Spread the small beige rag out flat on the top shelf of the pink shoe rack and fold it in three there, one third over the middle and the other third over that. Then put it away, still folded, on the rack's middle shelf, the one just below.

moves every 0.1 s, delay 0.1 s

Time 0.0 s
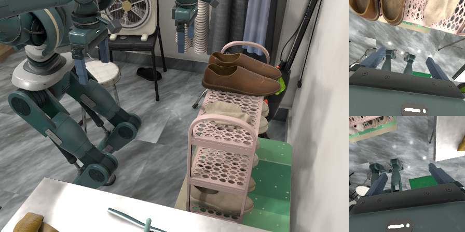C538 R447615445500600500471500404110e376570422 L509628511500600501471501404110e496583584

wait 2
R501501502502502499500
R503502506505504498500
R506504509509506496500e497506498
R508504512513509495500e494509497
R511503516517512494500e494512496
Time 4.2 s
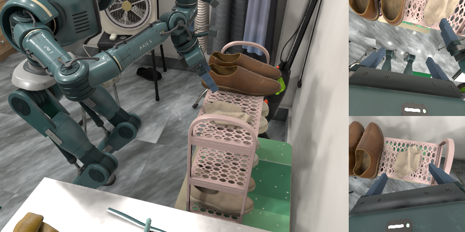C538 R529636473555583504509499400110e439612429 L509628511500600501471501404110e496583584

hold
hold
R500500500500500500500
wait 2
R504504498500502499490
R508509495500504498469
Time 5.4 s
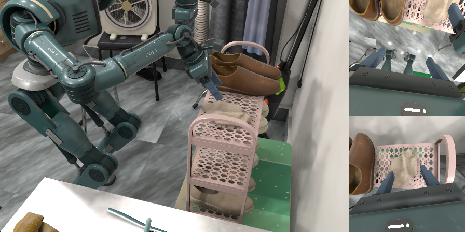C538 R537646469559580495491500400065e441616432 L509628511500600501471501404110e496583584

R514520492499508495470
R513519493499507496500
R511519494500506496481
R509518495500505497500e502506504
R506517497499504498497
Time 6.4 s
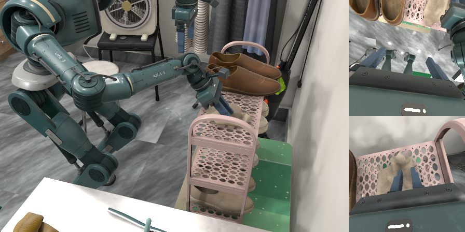C538 R546666464565574484476500403022e443626437 L509628511500600501471501404110e496583584

R499512500
R500507500
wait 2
R500503500
R500504500
hold
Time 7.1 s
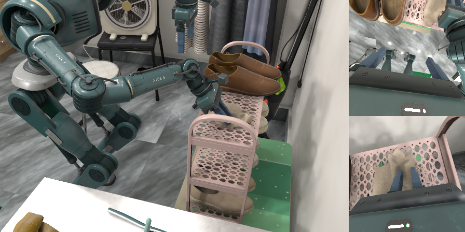C538 R546669464565574484476500403022e443628437 L509628511500600501471501404110e496583584

hold
R500504501500501501495
R500504503500501501490
R501503504500500500490
R501503505500499500494
R501503505501500501495
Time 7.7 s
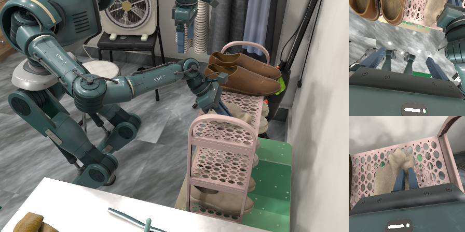C538 R546669465566574483475500403007e443628438 L509628511500600501471501404110e496583584

R501504505501500501500
hold
hold
hold
R499495500
R499484499500498501500
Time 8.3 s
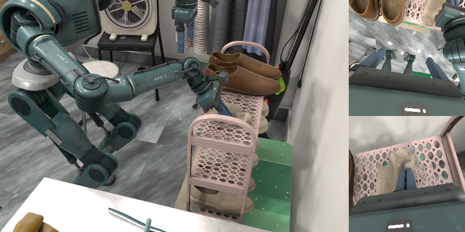C538 R546669467566574484475500403004e444628439 L509628511500600501471501404110e496583584

R500468495500495500500e498483491
R499457491500492500500e494477486
R498454485501487500500
R497455481501482501500
R497458480501480501500
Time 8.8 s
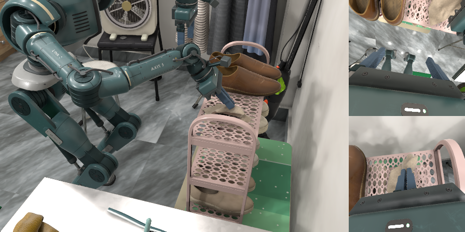C538 R546652463567574492488500401003e442620433 L509628511500600501471501404110e496583584

R497463482500482500500
R498473487500486500500
R498483492500491500500
R499492496500496500500
R500498498
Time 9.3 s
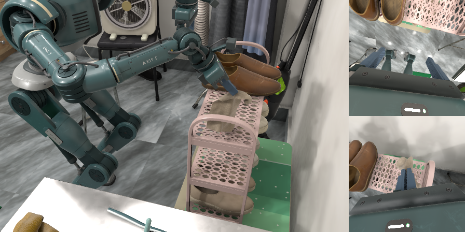C538 R544635455566574511516500401003e437613428 L509628511500600501471501404110e496583584

hold
hold
hold
hold
R500506501
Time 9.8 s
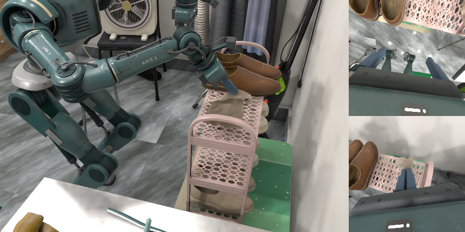C538 R544634454566574511517500401003e437613428 L509628511500600501471501404110e496583584

R500513502
R499521506
R497525512
R496526519e499509501
R496525523e500509502
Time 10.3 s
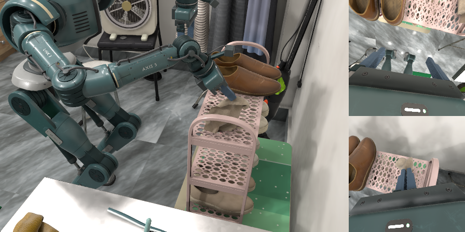C538 R544642457566574511517500401003e436617428 L509628511500600501471501404110e496583584

R496524526e502510504
R496524527e503511505
R495523526
R495524524
R496522524
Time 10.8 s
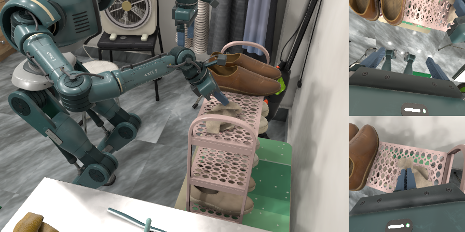C538 R541656471566574511517500401003e437622430 L509628511500600501471501404110e496583584

R497520522
R497515517
R498510512500500500509
R499504506
hold
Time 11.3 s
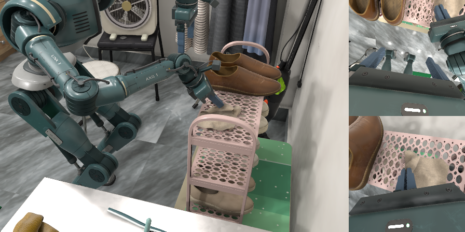C538 R540665481566574512517501401004e439627434 L509628511500600501471501404110e496583584

hold
R500500499500500500512
hold
R500499500
hold
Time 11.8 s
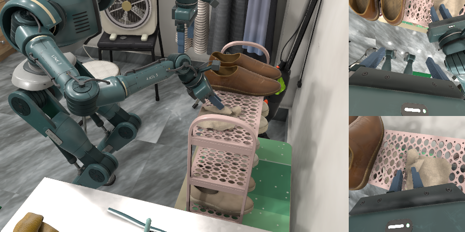C538 R539665481566574512517501401024e439628434 L509628511500600501471501404110e496583584

R500498500
R500490500
R500480500
R499470498499501502500
R498466495499502505497
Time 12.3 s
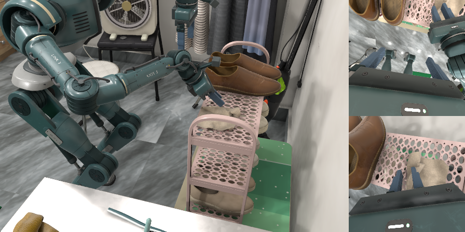C538 R539661481566574512517501401024e440626434 L509628511500600501471501404110e496583584

R497466492499505508500e510476502
R496471489499507510500e510475503
R497479491499506509500
R498488493499504507500
R499494496
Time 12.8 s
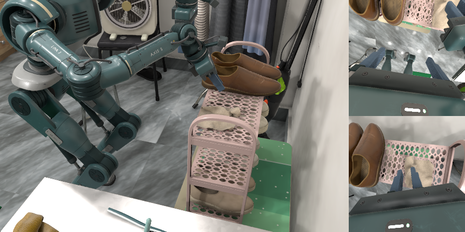C538 R538645477556583505508500400021e444615435 L509628511500600501471501404110e496583584

hold
R500500500500500501500
hold
hold
R501521495504510503494
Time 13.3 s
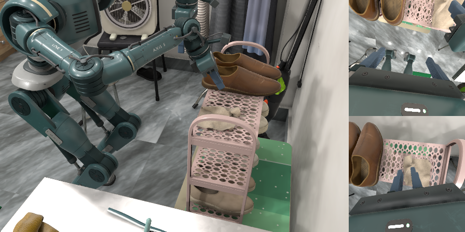C538 R537643476553585504507500400021e445613436 L509628511500600501471501404110e496583584

R502541490508518506491
R503545491508518507500
R502538494506513505500
R501531497504507502500
R500527498
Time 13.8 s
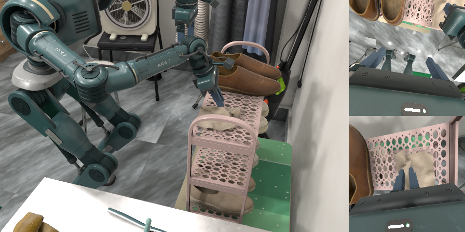C538 R539662473545589502481511402012e446622439 L509628511500600501471501404110e496583584

R500521500
R500516501499500500512
R500509503497500500500
R500505505496500501520
R501505505496500502500
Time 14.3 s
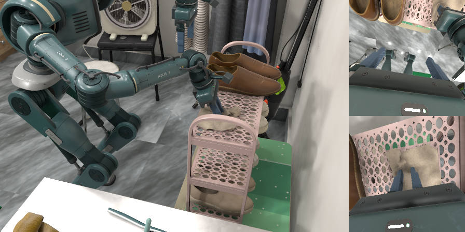C538 R539669473546589501481511402024e446625440 L509628511500600501471501404110e496583584

R501505505497501502516
R501504506498500501500e506497505
R501504506498500501516
R501504506
R501504506499500501516
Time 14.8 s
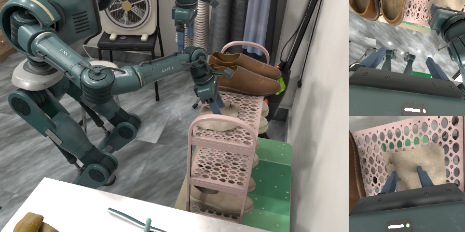C538 R540670477545589496481505402057e449624443 L509628511500600501471501404110e496583584

R501504507
R501504506499500501516
R501504507
R501504507499501501515
R501503507
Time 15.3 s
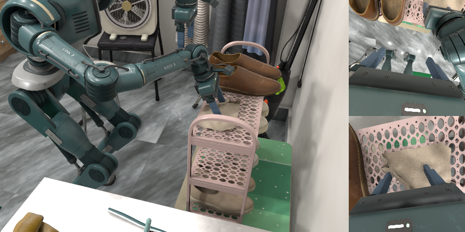C538 R541670481544589494480503402089e452624446 L509628511500600501471501404110e496583584

R501503506500500501515
R501503507
R501503506
R500503504
R500500502
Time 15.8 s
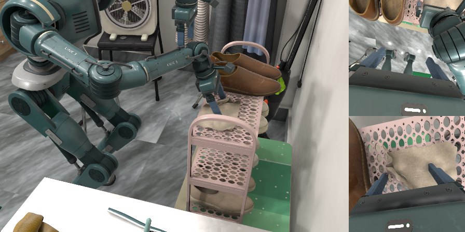C538 R541670484544590492480501402109e453624448 L509628511500600501471501404110e496583584

R500488501
R500474500501500500486
R499472498500498499500
R498480495500495498472
R497486493500494498500
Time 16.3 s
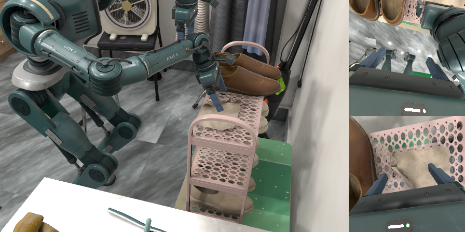C538 R541662484544590493481502402109e453620447 L509628511500600501471501404110e496583584

R497485494500494498460
R497485495499494498460e494492490
R498486494499494498460e494491490
R498486493500495498460
R498485494500495498460
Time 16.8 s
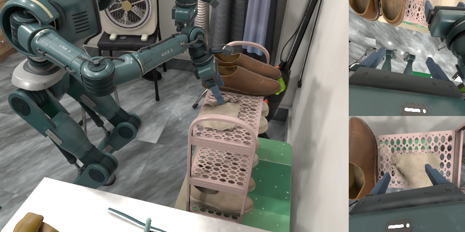C538 R539654481548588497493501400088e450617441 L509628511500600501471501404110e496583584

R497485495499494498460
R497486495499494498460
R497487494500495498465
R498488494500495498470
R499491496500496498500
